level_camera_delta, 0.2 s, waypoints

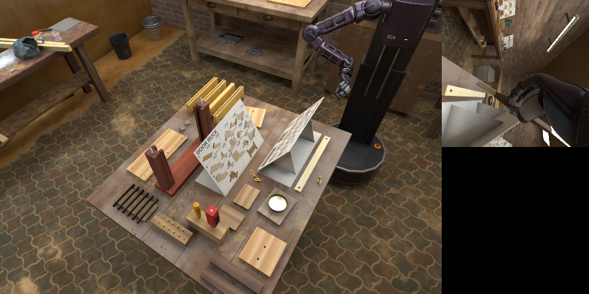R 541 1008 1158, -69 54 -48, 33 -36 -87, 8, tips 8 31 102, 21 49 104, 1 52 105, -8 34 48, -16 30 49. Base. Camera 1232, -6 77 64, 100 8 0

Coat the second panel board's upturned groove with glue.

R499500500500500500492t506530484i496485493m503484492r500500500l501501500 B509560478
